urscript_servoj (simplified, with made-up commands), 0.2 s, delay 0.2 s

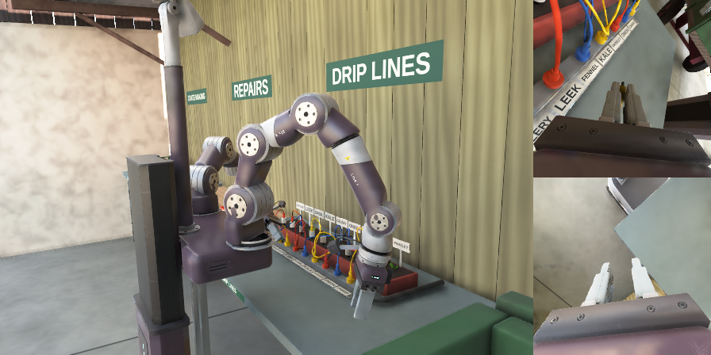R joints 60 16 38 99 -1 41 -29, 205 -448 181, -12 19 -97, 52 85 10, 32. L joints 38 54 52 37 -139 -84 -119, 419 285 104, -2 -85 -53, -84 -28 47, 11. Torso joints 799. Base. Camera -368 -1096 636, 46 87 -17, 88 -48 -4
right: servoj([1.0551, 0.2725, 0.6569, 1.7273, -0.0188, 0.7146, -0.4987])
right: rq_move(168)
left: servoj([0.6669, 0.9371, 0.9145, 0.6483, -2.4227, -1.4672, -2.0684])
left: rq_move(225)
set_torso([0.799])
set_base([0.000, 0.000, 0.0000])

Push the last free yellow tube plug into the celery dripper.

left: servoj([0.6925, 0.8056, 0.9556, 0.7707, -2.3405, -1.4280, -1.8191])
left: rq_move(255)
set_base([0.000, 0.000, 0.0001])
